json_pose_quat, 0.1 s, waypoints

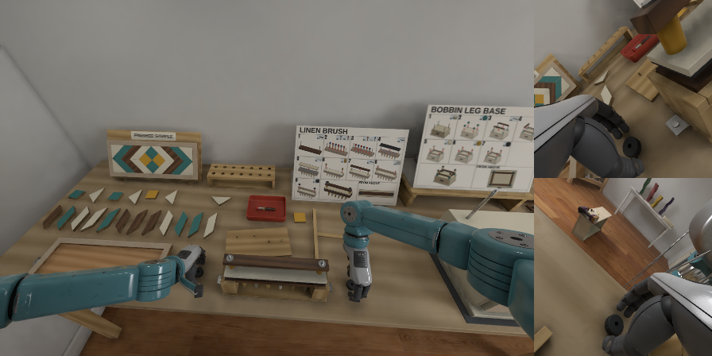R 394 -231 783, 0 0 -100, -100 1 0, 42, tips 15 19 124, 21 75 126, 4 75 125. L 405 230 785, 0 0 -100, -100 0 0, 42, tips 15 -18 125, 21 -75 125, 4 -76 125. Base. Camera 133 4 1424, 74 4 -67, 5 -100 0
{"right": {"position": [0.394, -0.231, 0.783], "rotation": [0.000, -0.703, 0.711, 0.001], "gripper": 0.042, "thumb": [0.015, 0.019, 0.124], "index": [0.021, 0.075, 0.126], "middle": [0.004, 0.075, 0.125]}, "left": {"position": [0.405, 0.230, 0.785], "rotation": [0.001, 0.705, -0.709, 0.002], "gripper": 0.042, "thumb": [0.015, -0.018, 0.125], "index": [0.021, -0.075, 0.125], "middle": [0.004, -0.076, 0.125]}, "base": [0.000, 0.000, 0.000]}

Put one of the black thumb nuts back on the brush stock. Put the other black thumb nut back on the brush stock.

{"right": {"position": [0.394, -0.231, 0.776], "rotation": [-0.001, -0.706, 0.708, 0.000], "gripper": 0.041, "index": [0.021, 0.073, 0.126], "middle": [0.004, 0.074, 0.125]}, "left": {"position": [0.405, 0.230, 0.778], "rotation": [0.002, 0.706, -0.709, 0.004], "gripper": 0.041, "thumb": [0.015, -0.020, 0.125], "index": [0.021, -0.074, 0.125], "middle": [0.004, -0.074, 0.125]}}
